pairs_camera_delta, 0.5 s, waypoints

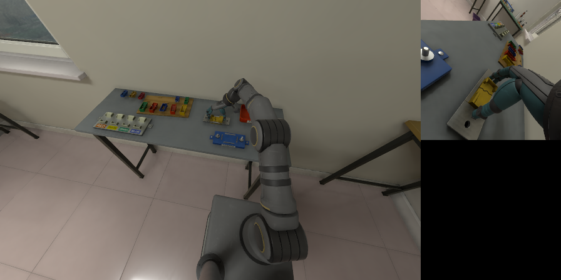R 35 -123 769, 0 59 81, -98 -15 11, 75, tips 13 -4 104, 20 83 105, 6 82 105. Base. Camera 576, 0 -59 -81

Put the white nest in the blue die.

position x=+21 y=-30 z=-55 rotation rx=-0.3 ry=+0.5 rz=+0.1 grip=+6 thumb thumb_x=+0 thumb_y=-6 thumb_z=-1 index index_x=+0 index_y=+6 index_z=-1 middle middle_x=+0 middle_y=+7 middle_z=+0 | base forward=+0 left=+0 turn_left=+0.0
